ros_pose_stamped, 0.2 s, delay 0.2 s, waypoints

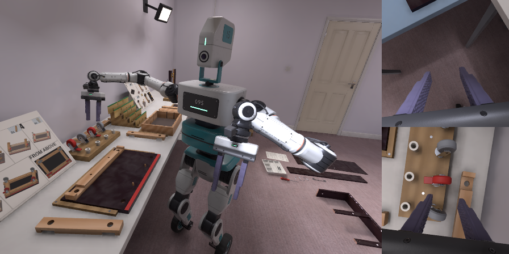R 351 -641 131, 21 11 -97, 47 -88 0, 54. L 427 302 160, 34 5 -94, 16 -99 0, 60. Base. Camera 883 467 569, -76 -52 -39, -59 81 6
right_pose: {position: {x: 0.3510, y: -0.6406, z: 0.1315}, orientation: {x: -0.963, y: -0.240, z: -0.116, w: 0.030}}
right_gripper: {position: 0.0542}
left_pose: {position: {x: 0.4272, y: 0.3015, z: 0.1596}, orientation: {x: -0.982, y: -0.078, z: -0.172, w: 0.013}}
left_gripper: {position: 0.0597}
base: {forward: 0.0000, left: 0.0000, turn_left: 0.000}

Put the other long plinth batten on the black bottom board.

right_pose: {position: {x: 0.3213, y: -0.7235, z: 0.1030}, orientation: {x: -0.964, y: -0.240, z: -0.111, w: 0.026}}
right_gripper: {position: 0.0572}
left_pose: {position: {x: 0.4269, y: 0.3017, z: 0.1598}, orientation: {x: -0.982, y: -0.077, z: -0.172, w: 0.012}}
